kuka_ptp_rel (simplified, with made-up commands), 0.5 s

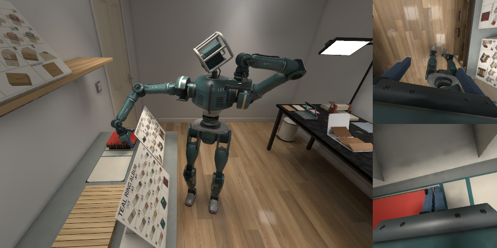R joints 77 81 -116 72 -58 66 47, 316 -530 869, -13 35 -93, 94 34 0, 3. L joints 152 42 -111 112 139 -97 64, 313 163 1317, 0 0 -100, 0 -100 0, 110. Torso joints 490. Base. Camera 1178 139 1649, -84 -24 -50, -28 96 2

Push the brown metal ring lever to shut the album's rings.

R: PTP_REL {A1 1.26, A2 3.18, A3 1.66, A4 2.90, A5 0.44, A6 -0.63, A7 -1.38}
R: GRIP(1.0)
L: PTP_REL {A1 0.01, A2 0.16, A3 -0.03, A4 0.09, A5 -0.04, A6 -0.01, A7 -0.04}
